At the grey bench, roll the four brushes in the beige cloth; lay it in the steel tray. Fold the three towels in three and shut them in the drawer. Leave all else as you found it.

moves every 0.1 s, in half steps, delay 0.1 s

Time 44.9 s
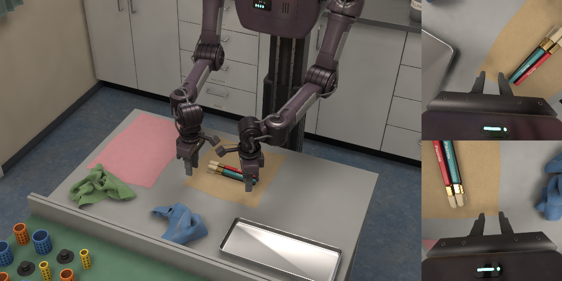C538 R479794581500600500458500409031e494737668 L522794562500600500496500600029e583735622

R511508494 L500508496500536500500
R509514495 L498516496500536500500
R510522497 L497522499500536500500
R508526498 L498526501500536500500
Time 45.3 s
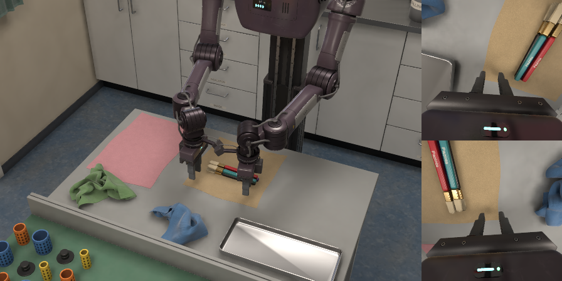C538 R481797579500600500458500409031e493736667 L521797561500600500524499597029e583733617

R504526500 L499524498498534501500
R502516499 L500514500499522503500
L501504502
L499498503500500500500
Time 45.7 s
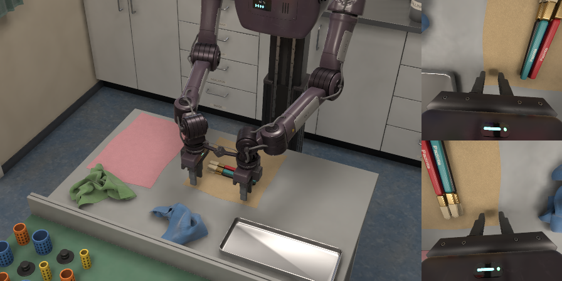C538 R482801579500600500458500409031e491736666 L521801560500600500543500590029e585731612

hold
hold
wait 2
L500498504
hold
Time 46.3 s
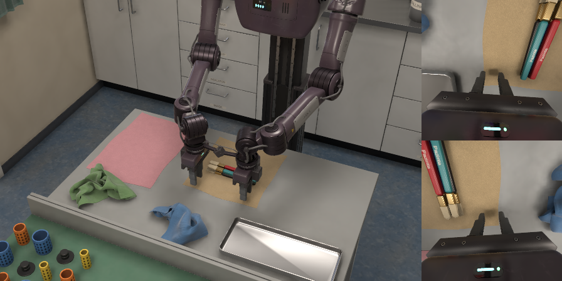C538 R482801579500600500458500409031e491736666 L521801560500600500543500590029e585731612

hold
hold
R502506504 L501506502
R503514505 L504514503
R502518508 L504518503
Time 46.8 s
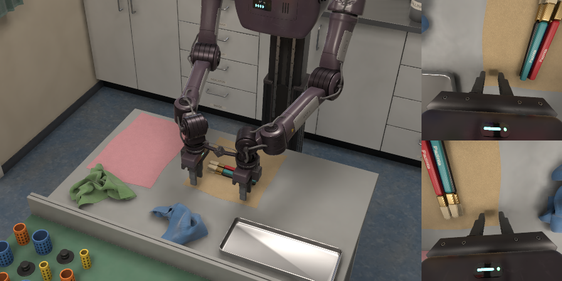C538 R482802579500600500458500409031e491736666 L521802561500600500543500590029e585731612

R502518508 L504516503
L504508503
R499502503
hold
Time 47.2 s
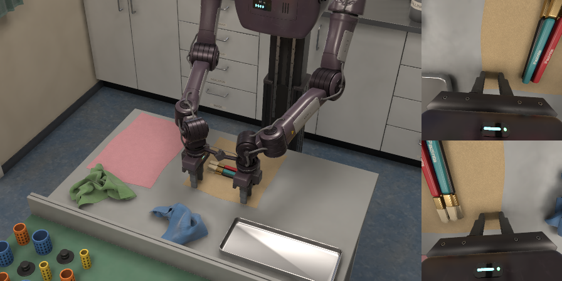C538 R482806580500600500458500409031e490736667 L521806561500600500543500590029e586730611

L501498502
hold
R501500502 L501500502
R501502502 L501504502
R501502502 L501504502
R501502502 L501504502
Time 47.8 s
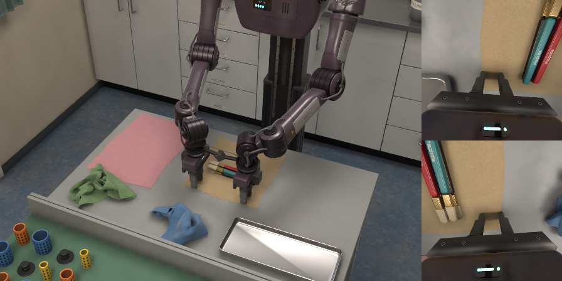C538 R482806580500600500458500409031e490736667 L521806561500600500543500590029e586730611

R501502502 L502504504
R501504502500500500497
R501504502500500500496
R502506504500500500492 L502504504500500500495
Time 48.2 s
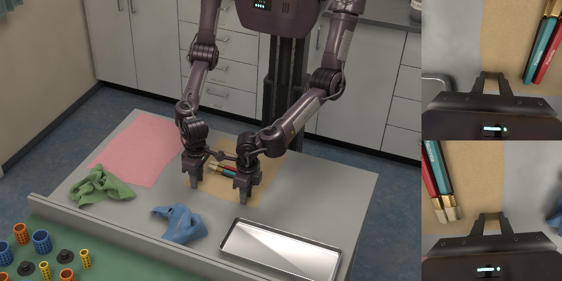C538 R482806580500600500458500409031e489736666 L521806561500600500543500590029e586730611

R503506505 L503506505
R504504507 L504506507502498499492
R502504508500500500495 L505506509
R502506508500500500492 L505504509500500500492
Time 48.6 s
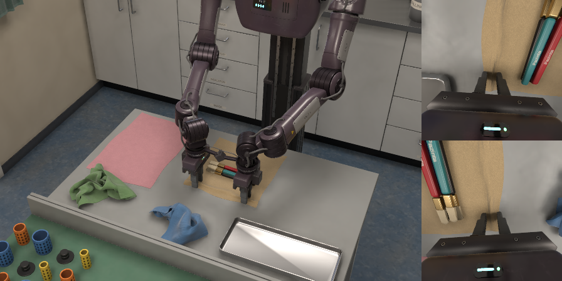C538 R482806580500600500458499409019e489736667 L521806561500600500542500591021e586730611

R503506510 L506504511
R503506510503500501494 L505506509502500499497
R503506510 L505506509502500499500
R505506509500500500497 L506506511500500500497
